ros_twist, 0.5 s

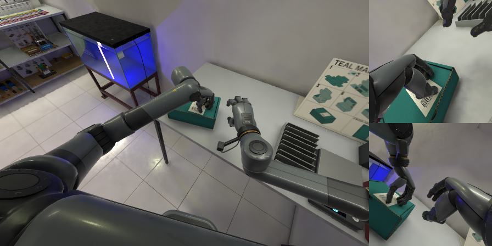R 534 -73 959, 69 17 -70, 70 10 71, 40, tips 16 19 123, 26 75 125, 6 75 124, -15 75 121. L 606 32 879, -4 -6 -100, -76 65 0, 29, tips 17 -24 124, 26 -70 125, 6 -68 123, -15 -70 121. Base. Camera 121 17 1380, 59 14 -79, 23 -97 0

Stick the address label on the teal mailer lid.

right_twist: {linear: {x: 0.000, y: 0.000, z: 0.000}, angular: {x: 0.00, y: 0.00, z: 0.00}}
right_gripper: {position: 0.040}
right_thumb: {thumb_x: 0.000, thumb_y: 0.000, thumb_z: 0.000}
right_index: {index_x: 0.000, index_y: 0.000, index_z: 0.000}
right_middle: {middle_x: 0.000, middle_y: 0.000, middle_z: 0.000}
right_ring: {ring_x: 0.000, ring_y: 0.000, ring_z: 0.000}
left_twist: {linear: {x: 0.095, y: 0.037, z: 0.021}, angular: {x: 0.00, y: 0.00, z: 0.00}}
left_gripper: {position: 0.045}
left_thumb: {thumb_x: 0.000, thumb_y: 0.014, thumb_z: 0.000}
left_index: {index_x: 0.002, index_y: -0.013, index_z: 0.000}
left_middle: {middle_x: 0.000, middle_y: -0.015, middle_z: 0.001}
left_ring: {ring_x: -0.001, ring_y: -0.016, ring_z: 0.000}
cmd_vel: {linear: {x: 0.000, y: 0.000}, angular: {z: 0.000}}
